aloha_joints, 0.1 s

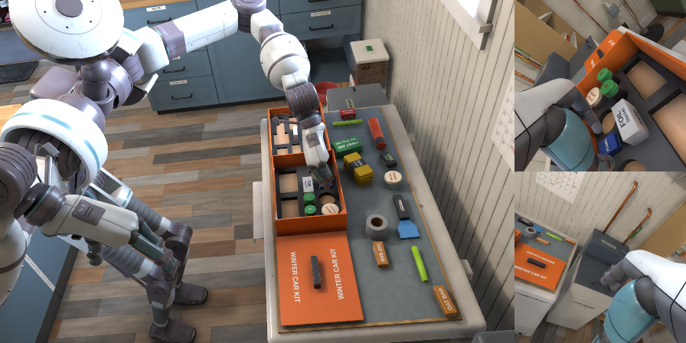R joints 16 76 63 129 91 -106 27, 426 -503 418, 0 -1 -100, 100 0 0, 119, tips 21 -14 152, 30 130 154, 6 130 155. L joints 119 48 -106 112 77 -33 -12, 708 64 65, 28 1 -96, -25 97 -6, 24, tips 22 -26 153, 22 -87 155, 8 -54 91. Torso joints 438. Base. Camera 801 -865 1018, -22 69 -69, 97 19 -13
[2.071, 0.844, -1.850, 1.947, 1.346, -0.578, -0.204, 0.20, 0.022, -0.026, 0.153, 0.022, -0.087, 0.155, 0.008, -0.054, 0.091, 0.281, 1.325, 1.095, 2.245, 1.585, -1.859, 0.466, 1.00, 0.021, -0.014, 0.152, 0.030, 0.130, 0.154, 0.006, 0.130, 0.155, 0.438, 0.000, 0.000, 0.000]

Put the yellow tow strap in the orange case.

[2.089, 0.849, -1.835, 1.954, 1.375, -0.600, -0.216, 0.17, 0.021, -0.030, 0.153, 0.022, -0.087, 0.155, 0.008, -0.054, 0.093, 0.280, 1.325, 1.094, 2.245, 1.584, -1.858, 0.466, 1.00, 0.021, -0.014, 0.152, 0.030, 0.130, 0.154, 0.006, 0.130, 0.155, 0.438, 0.000, 0.000, 0.000]
